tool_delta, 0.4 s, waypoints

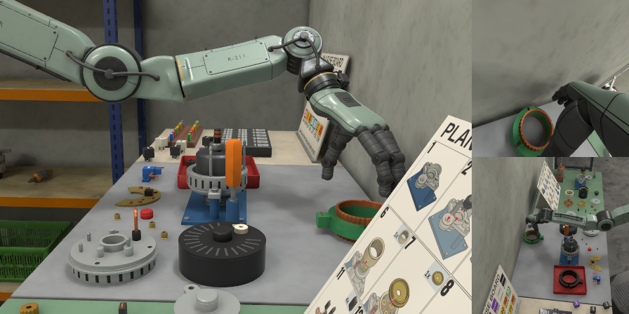R 220 227 740, 6 100 -8, 56 -10 -82, 115, tips 20 -21 143, 27 133 145, 5 134 145, -16 134 140. Base. Camera 323, 0 25 97, 100 -2 0

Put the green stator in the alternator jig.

R502498528t500500500i500500500m500500500r500500500 B500500500
